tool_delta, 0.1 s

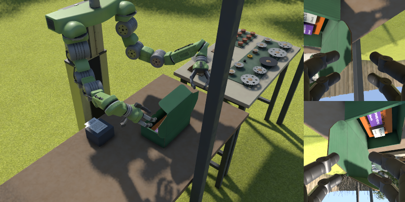R -1 977 1070, 66 64 38, -49 -1 87, 42, tips 18 -29 147, 18 29 147, -18 29 147, -18 -29 147. L 289 994 1366, -8 59 -80, 99 -6 -15, 43, tips 18 30 147, 18 -29 147, -18 -29 146, -18 29 146. Base. Camera 2002, 1 63 78, 100 -1 0

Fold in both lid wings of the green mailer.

R512455507516494503501t500500500i500501500m500501500r500500500 L500500500500500500501t500501500i500499500m500499500r500500500 B500500500
